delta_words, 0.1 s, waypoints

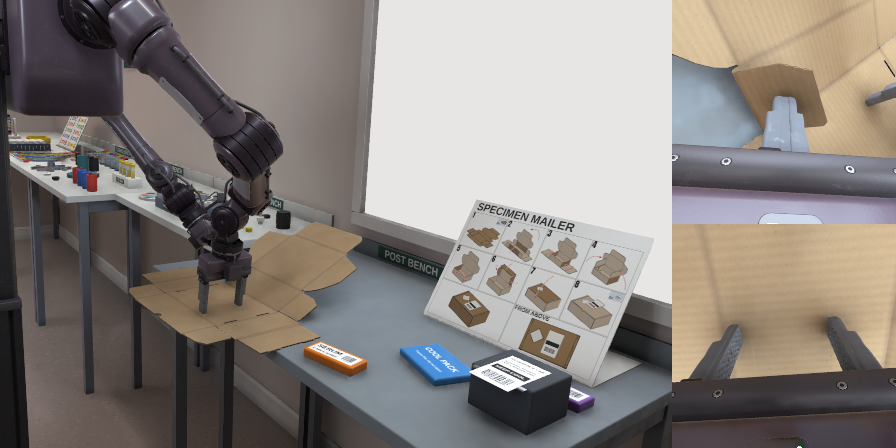R -233 489 1304, -10 99 11, 76 0 65, 80. L -244 446 1487, 67 71 -22, -2 -27 -96, 0. Base. Camera 505, 1 22 98, 100 -6 0

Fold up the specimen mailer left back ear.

R down 13 near 2 tipaway 0 close 1 L left 55 up 7 away 24 tipaway 5 cw 1 tipright 3 B500501500
